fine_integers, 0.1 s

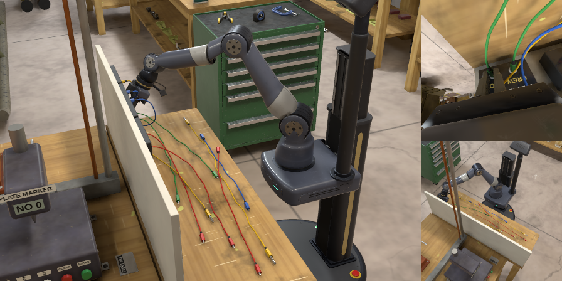R 625 -318 75, 57 1 -82, 0 100 1, 11. Base. Camera 890 1478 1051, -27 -80 -53, -94 33 -3
62538,-31762,7534,5,25348,93,1139,0,0,0

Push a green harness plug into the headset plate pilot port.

62452,-31724,7548,7,25372,102,2539,1,0,1
